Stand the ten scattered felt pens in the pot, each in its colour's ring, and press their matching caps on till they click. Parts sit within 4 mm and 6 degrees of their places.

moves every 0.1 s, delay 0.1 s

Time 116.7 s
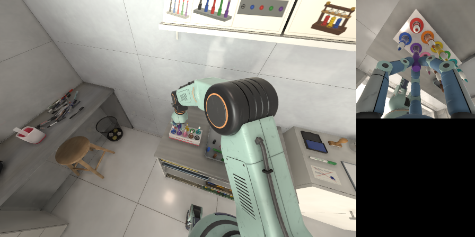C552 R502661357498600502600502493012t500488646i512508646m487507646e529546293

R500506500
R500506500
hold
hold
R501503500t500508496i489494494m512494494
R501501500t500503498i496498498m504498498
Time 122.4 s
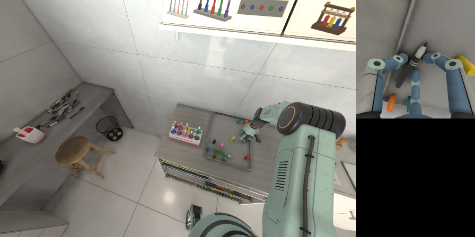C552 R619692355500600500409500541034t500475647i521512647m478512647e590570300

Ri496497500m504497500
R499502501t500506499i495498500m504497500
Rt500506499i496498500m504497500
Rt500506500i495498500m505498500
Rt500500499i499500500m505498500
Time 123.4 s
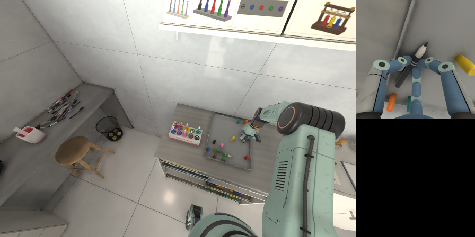C552 R619692356500600500409500541008t500483646i506507643m493507643e590570300

hold
hold
R496487499500504504500
R490473499500510508500
R478464498500515514500
R465464497500519520500
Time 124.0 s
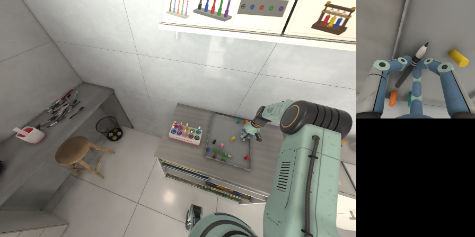C552 R616685355492600501414493550008t500484646i506507643m493507643e590564297

R458466496499521523500
R454468496498521525500
R454471496497519526500
R453472495497518528500
R454474495497517528500
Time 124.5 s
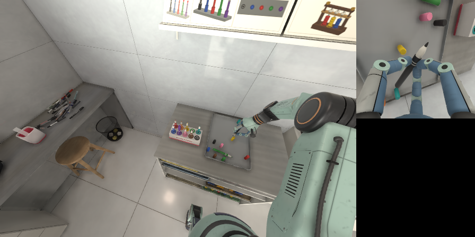C552 R591667353452588508448464577008t500484646i506507643m493507643e589554292

R454475496496516528500
R453477496495515529500
R453479495494515529500
R454482495493515530500
R455484495493514529500
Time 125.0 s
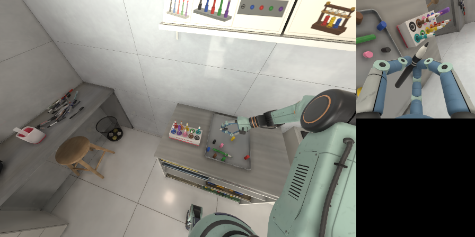C552 R565654351419555522494457590008t500484646i505507643m493507643e588552291

R456487495492514528500
R455489495490514529500
R456494495489514528500
R461501496490513526500
R471510496490512521500
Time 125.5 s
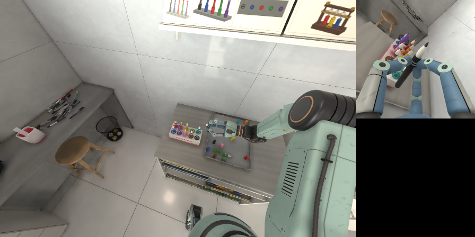C552 R541647349409515539536481591008t500484646i505507643m493507643e584559297

R481517497491510516500
R491512498495506509500
R497505499
hold
hold
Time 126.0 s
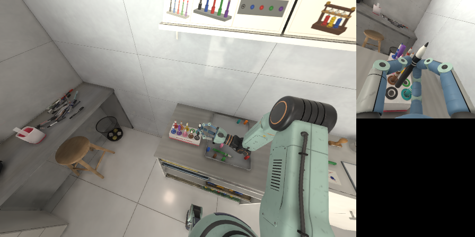C552 R534651349413502549549499587008t500484646i505507643m493507643e582566301

hold
R499509499
R499517499500500501500
R500519500
R500518500
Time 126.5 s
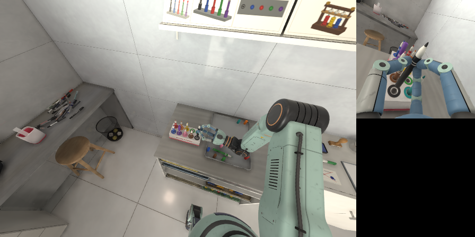C552 R534657349413501549549499587008t500484646i505507643m493507643e583572303

R500516499
R500515500
R500516500
R500518500499500498500
R499516500494500490500
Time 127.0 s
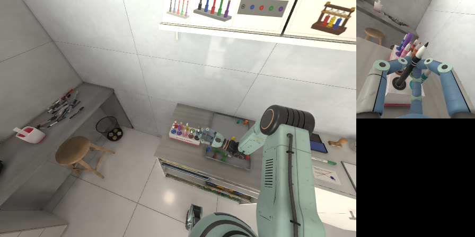C552 R534666349413502549549499587008t500484646i505507643m493507643e584580305

R499512500490500482500
R500508499490500482500
R500506500492500486500
R500504501493499487500
R499502501494499488500
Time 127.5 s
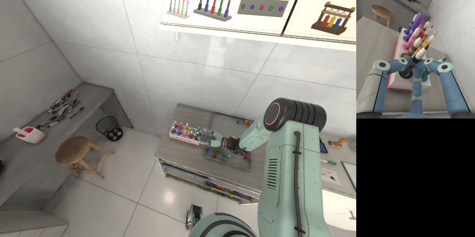C552 R534672349418534546548499588008t500484646i505508643m494508643e579567303

R499501500496500493500
hold
hold
hold
Rt500508496i494494496m506494496
Rt500499500i499500500m501500500
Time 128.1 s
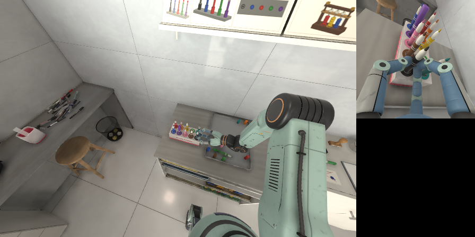C552 R534672349420540544548499588008t500484646i505508643m494508643e578563302

Rt500498500i502501500m498501500
Rt500496500i504502500m496502500
Rt500492500i511504501m492504501
Rt500491500i515504502m490504502
Rt500495501i513503503m490503503
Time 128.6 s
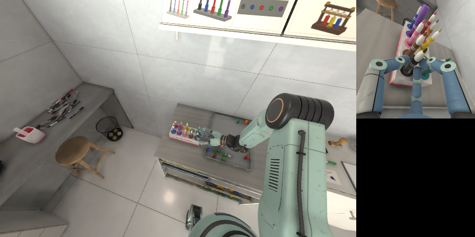C552 R534672349420540544548499588025t500476646i515512644m486512644e578563302

Ri507501502m492501502
Rt500501500
hold
R500492500501499499500
R501479500504496496500
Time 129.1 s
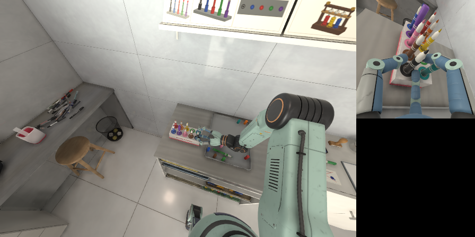C552 R533671348420540544548498588034t500475646i522513646m479512646e578562301

R504474499508491491500
R507479496512486486500
R510485495515482483500
R513489494516480482500
R514492493515480482500
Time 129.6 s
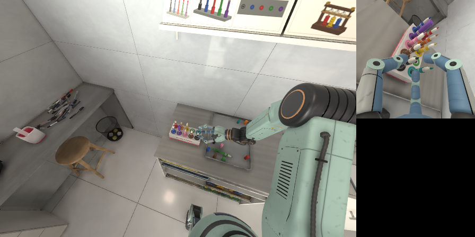C552 R538661346421552533519468593034t500475646i522513646m479512646e576549294

R514493492515480481500
R514495492514479482500
R514497492513478482500
R515498492513478482500
R514499492513478482500
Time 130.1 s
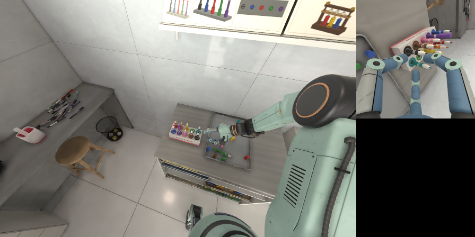C552 R546659341432570521469446578034t500475646i522513646m479512646e575540288

R515500491512477483500
R515500491511476483500
R515502491511476483500
R515502491511475484500
R514503491509475485500
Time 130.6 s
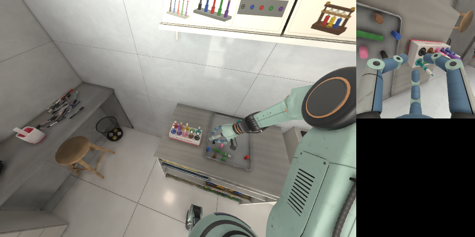C552 R555661336450586511424450541034t500475646i522513646m479512646e572535284

R514503491508474485500
R514505491508474485500
R515506490508473486500
R515506490507473487500
R515507491506472487500
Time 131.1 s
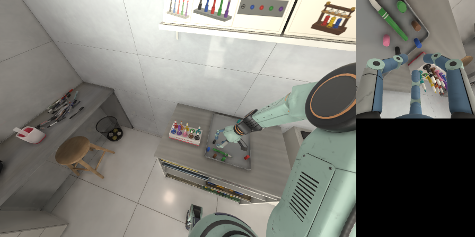C552 R564663331470595505405471490034t500475646i522513646m479512646e569532281

R514508491505472488500
R514509490504472488500
R515511490503471489500
R514513491503471490500
R514516492502470490500
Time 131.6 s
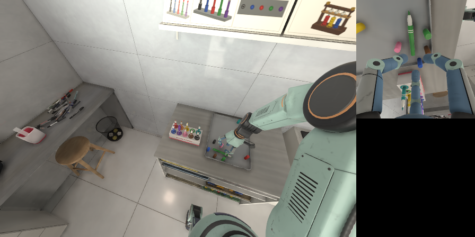C552 R572669325489599502421492439034t500475646i522513646m479512646e568532282

R512518492501471491500
R510521493500473493500
R507522495500477495500
R504517498500484497500
R501509499
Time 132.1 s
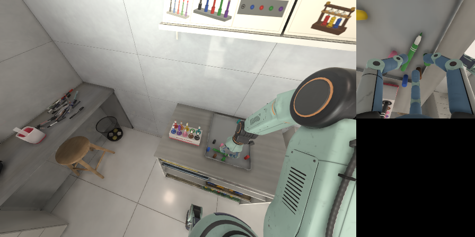C552 R577680322500600500455500411034t500475646i522513646m479512646e569538288

R500502500500499500500
hold
hold
R501510501
R501520502
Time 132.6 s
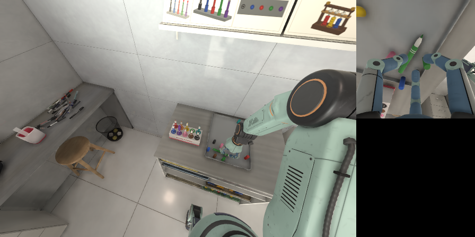C552 R577682323500600500456500410034t500475646i522513646m479512646e570540289

R501525501
R500524501500500499500
R500518500
R500511499
R500505499
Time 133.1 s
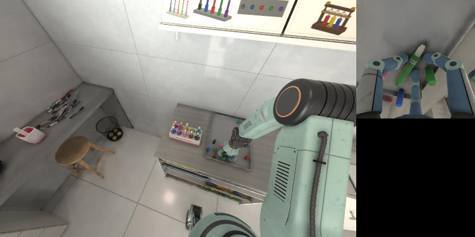C552 R578692323500600500456500410034t500475646i522513646m479512646e571548295

hold
hold
R500501501
R500502501m499500501
R500500500t500499501
Rm498500501
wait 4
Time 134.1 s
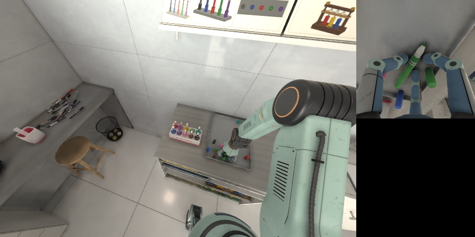C552 R578692323500600500456500410034t500475647i522513646m478512647e571548295

Rt500505500i497498501m503498501
Rm504498500
Rt500506500i496498500m505497500
Rt500506500i495497500m506497500
Rt500506500i495497500m505497500
Rt500503500i495497500m505497500
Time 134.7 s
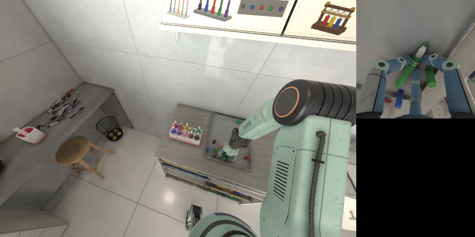C552 R578692323500600500456500410023t500482647i517510647m482510647e571548295

Rt500504498i495497497m505497497
Rt500511495i488492493m513492493
Rt500517491i482488488m519488488
Rt500518490i482487487m519487487
Rt500518490i486489490m514489490
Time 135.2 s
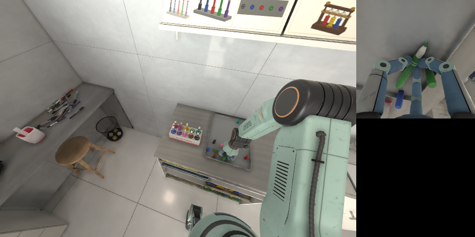C552 R578693323500600500456500410008t500484646i506508643m494508643e571548295

Rt500518491
hold
hold
R495482504502498500500
R489464509504497500500
R478455517507494499500
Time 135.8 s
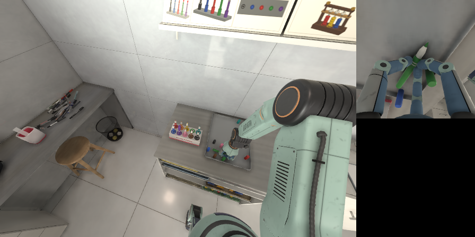C553 R576687324500600502458502409008t500485646i506509643m494509643e568542291

R469457524508494500500
R466461527505505503500
R469466526501519507500
R474474522497526509500
R479480518495528510500
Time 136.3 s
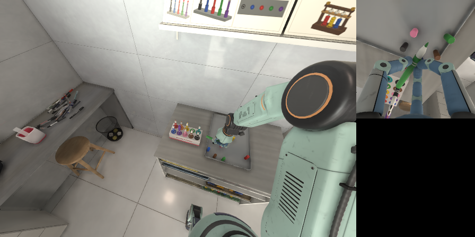C552 R560666337496599510446507416008t500485646i506509643m494509643e559532283

R482483517494529512500
R484485515493529512500
R486487513491528512500
R486489512490527512500
R487490512490527513500
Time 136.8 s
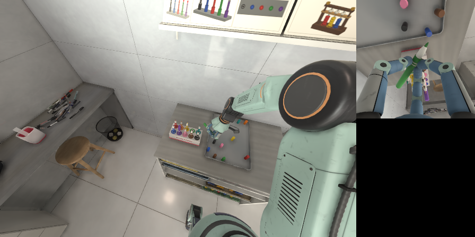C552 R550657345479598503412482457008t500485646i506509643m494509643e559533285

R488490512489526513500
R489491511487526514500
R489492510487525514500
R489492510486524514500
R489492510484523515500
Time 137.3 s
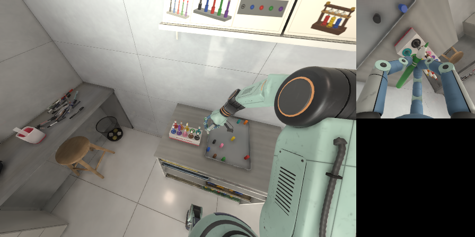C552 R543652351455589497411455510008t500485646i506509643m494509643e563539290

R490494510483521515500
R490495510483521516500
R490496509482520516500
R490496509481519516500
R491497509480517517500
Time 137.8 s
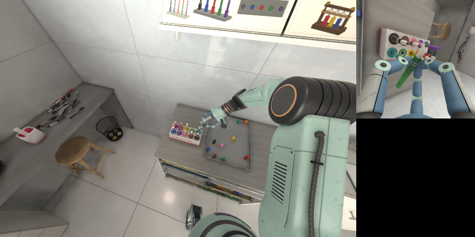C552 R536648356430571493439446558008t500485646i506509643m494509643e568549297

R491498509479516518500
R491499508479515518500
R491500508478513518500
R491502508477511519500
R491504507477510520500
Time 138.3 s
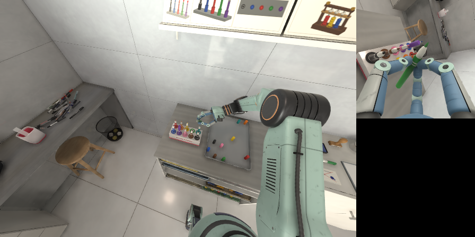C552 R530646361407537492478466592008t500485646i506509643m494509643e573565304

R492507506477508520500
R493509506478506519500
R495511504482504516500
R496513502486503513500
R498509501492502507500
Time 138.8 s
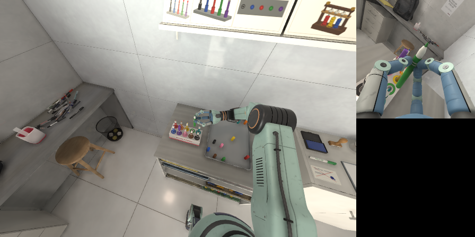C552 R527650364400506494494496600008t500485646i506509643m494509643e575586309

R499503500497501503500
hold
hold
R501510499
R501519498
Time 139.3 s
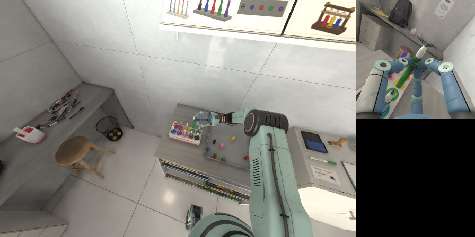C552 R527651364400501495495501600008t500485646i506509643m494509643e575589310

R500521498
R500519499
R500517500
R500515500
R500516500
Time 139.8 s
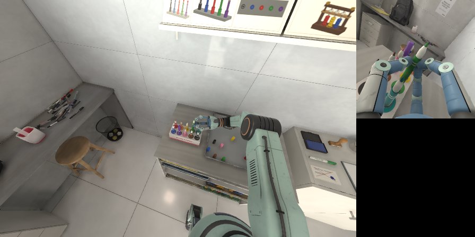C552 R527662363400501495495501600008t500485646i506509643m494509643e575598311

R500518500500500498500
R500516500501500488500
R499513500501500479500
R500508499501500480500
R500506499501500483500
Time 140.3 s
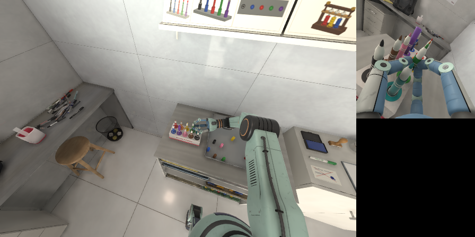C552 R527670364402520495495501600008t500485646i506509642m494509643e574592311

R500503500501500485500
R500501501501500487500
R500501500500500492500
hold
hold
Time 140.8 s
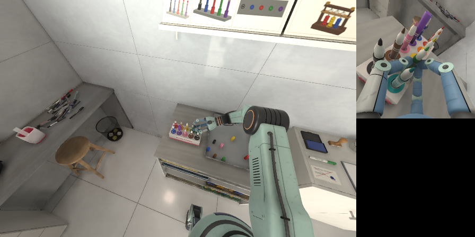C552 R527672363409540496496500600008t500485646i506509643m495509643e572583310

hold
Rt500509496i494494496m506494496
Rt500501500i499500500m501500500
Rt500498500i502501500m498501500
Rt500496500i504502500m496502500
Rt500493500i508502501m493503501
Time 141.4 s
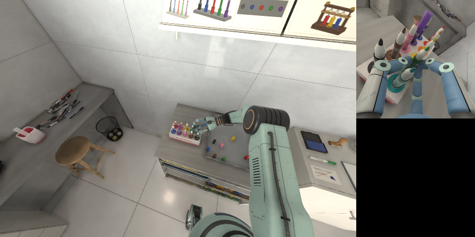C552 R527673363409540496495501600012t500483646i507510643m492510643e572583310

Rt500492500i512503503m491502502
Rt500495500i510501503m491501503
Rt500498500m493500502
hold
Rt500501500m497500501
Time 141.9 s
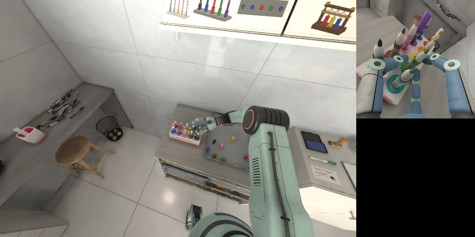C552 R527673363409540496495501600030t500476647i519512646m482511646e572583310

R500488500
R500468501i501500501
R505454497500501500500
R515451491499503499500
R530464484499503494500
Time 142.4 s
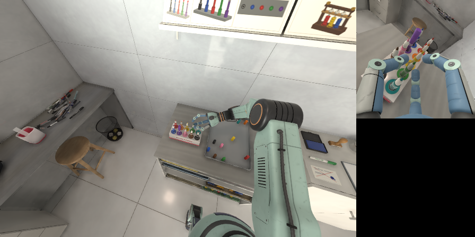C552 R530656362409541498498501600030t500477646i520512647m480511646e573568305

R545486476500502485500
R553505471501500477500
R556512469503498473500
R554515470503496472500
R553517471503493472500
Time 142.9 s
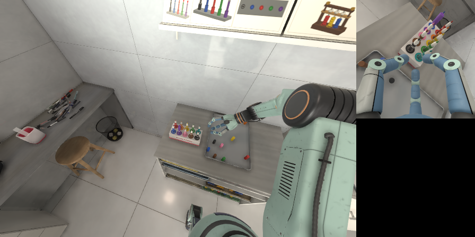C552 R558657347432573500498498600030t500477646i520512647m480511647e579548292

R554519471504491472500
R554520471504490473500
R554521470504489474500
R554522470503487476500
R552521471502487478500
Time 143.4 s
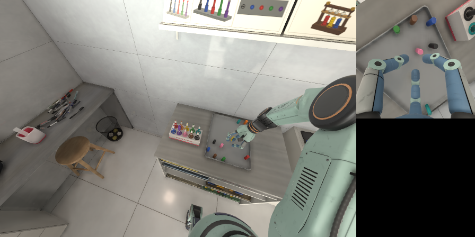C552 R588669330473596498478495597030t500477646i520512647m480511647e582540285

R552521473503487479500
R547518475503489482500
R537514480502491487500
R524509487501494492500
R510504495
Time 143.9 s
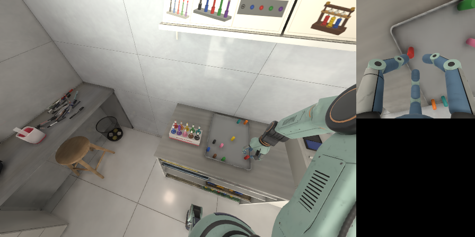C552 R610677319499600501460499592030t500477646i520512647m480511647e587540282

R503501499
hold
R500501500
hold
hold
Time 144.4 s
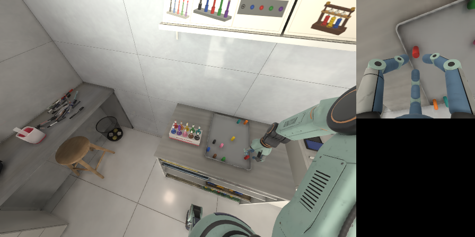C552 R611677318500600500460500592030t500477646i520512647m480511647e587540282

R500501499
hold
hold
hold
R500509499
R499517499
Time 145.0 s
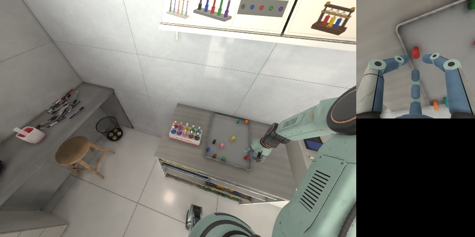C552 R611679318500600500460500592030t500477646i520512647m480511647e588541282

R499521499
R500519500500500499500
R500514499
R500508500
R500503500
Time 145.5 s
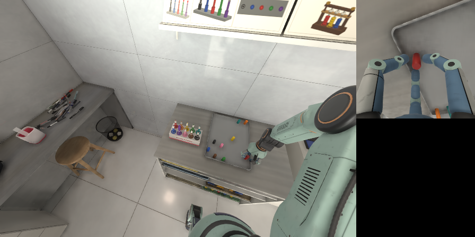C552 R611687318501600500460500592030t500477646i520512647m480511647e590547286

hold
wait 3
R500499500
hold
hold
hold
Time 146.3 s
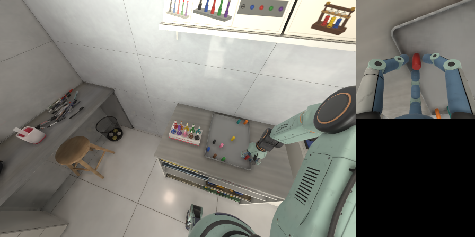C552 R611687318501600500460500592030t500477646i520512647m480511647e590547286

Rt500505500i495497500m504498500
hold
Rt500505500i495497500m504498500
Rt500505500i495497500m504498500
Rt500505500i495497500m504498500
Rt500505500i495497499m504497500
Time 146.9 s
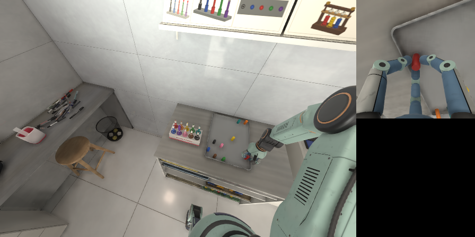C552 R611687318501600500460500592016t500485647i514508647m485509647e590547286

Rt500501500i499499499m502499500
Rt500504498i493496496m506496497
Rt500509495i487492492m512493492
Rt500513493i483490489m517490489
Ri483491490m516491490
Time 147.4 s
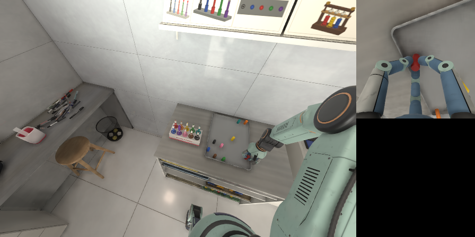C552 R611687318501600500460500592012t500486646i512507646m487507646e590547286

hold
Ri484491491m515492491
hold
hold
R494482503500498500500
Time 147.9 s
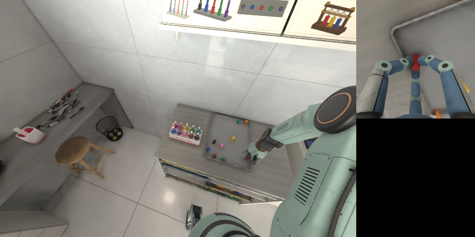C552 R611687318501600500460500592012t500487646i512507646m487507646e590547286

R486464506500495500500
R471459513500491501500
R459465520499487502500
R451470524499484502500
R447473525499483501500
